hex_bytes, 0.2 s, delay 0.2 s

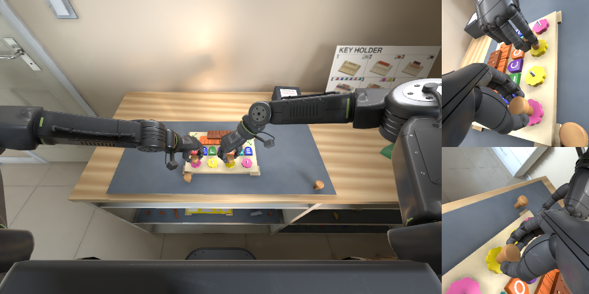R 34 504 317, 1 100 0, -96 1 -28, 21, tips 12 22 104, 20 56 105, 5 56 105, -8 33 53, -18 33 48. L -95 505 315, -2 100 -1, -79 -2 -61, 20, tips 11 -24 104, 21 -56 106, 4 -57 105, -8 -33 53, -17 -33 48. Base. Head 0 54. Camera 570, 0 81 59, 100 0 0

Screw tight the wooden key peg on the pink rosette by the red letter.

7FF80880B8177E7A23EE68008008008008008008008008008008008007F97FE7E98028048077F6809A1EEE78008008008008008008008008008018017EE8017FF7F1800800800800800
